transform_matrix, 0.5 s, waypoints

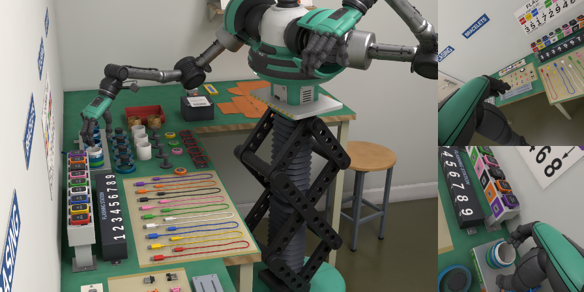R 591 -192 918, 0 -1 -100, 91 41 0, 58, tips 15 10 125, 24 82 125, 6 83 125, -10 41 57, -22 40 52. L 237 476 1279, 0 0 -100, -100 0 0, 96, tips 15 12 123, 21 -106 124, 4 -106 125, -13 -107 122, -28 -104 102. Base. Camera 1070 1506 1634, -44 -81 -39, -88 47 0
right matrix: -0.411 0.911 0.000 0.591 0.911 0.411 -0.009 -0.192 -0.008 -0.004 -1.000 0.918; gripper: 0.058; thumb: 0.015 0.010 0.125; index: 0.024 0.082 0.125; middle: 0.006 0.083 0.125; ring: -0.010 0.041 0.057; little: -0.022 0.040 0.052
left matrix: 0.001 -1.000 -0.002 0.237 -1.000 -0.001 -0.001 0.476 0.001 0.002 -1.000 1.279; gripper: 0.096; thumb: 0.015 0.012 0.123; index: 0.021 -0.106 0.124; middle: 0.004 -0.106 0.125; ring: -0.013 -0.107 0.122; little: -0.028 -0.104 0.102
base: 0.000 0.000 0.000

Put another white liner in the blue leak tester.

right matrix: -0.349 0.937 0.001 0.437 0.937 0.349 -0.004 -0.231 -0.004 0.000 -1.000 0.883; gripper: 0.064; thumb: 0.015 0.007 0.125; index: 0.024 0.086 0.125; middle: 0.006 0.086 0.125; ring: -0.010 0.040 0.065; little: -0.021 0.039 0.059
left matrix: 0.001 -1.000 -0.001 0.236 -1.000 -0.001 0.000 0.476 0.000 0.001 -1.000 1.279
